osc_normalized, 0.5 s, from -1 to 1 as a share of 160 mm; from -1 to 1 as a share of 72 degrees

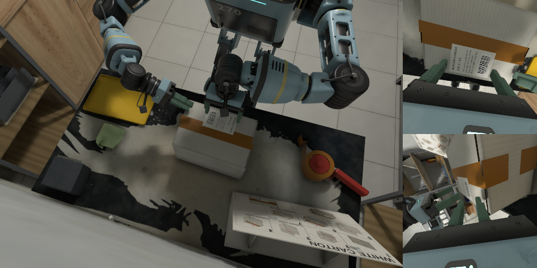R 500 -43 939, -8 90 -42, 3 -42 -91, 26. L 488 84 950, 11 2 -99, 8 -100 -1, 100. Base. Camera 883 200 1727, -35 -18 -92, -42 91 -2

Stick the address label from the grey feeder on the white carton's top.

[0.026, -0.277, 0.264, 0.000, 0.000, 0.000, -0.08, -0.255, -0.020, 0.548, 0.000, 0.000, 0.000, -0.82, 0.000, 0.000, 0.000]
